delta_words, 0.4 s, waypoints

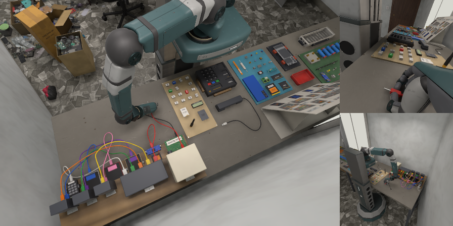R -87 891 402, -8 88 46, 98 0 17, 1, tips 18 34 106, 19 55 108, 6 44 63. Base. Camera 1690, 3 93 38, 100 -3 0

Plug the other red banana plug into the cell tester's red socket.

R right 0 tipaway 0 open 16t499490500i499512499m500500506 B500500500
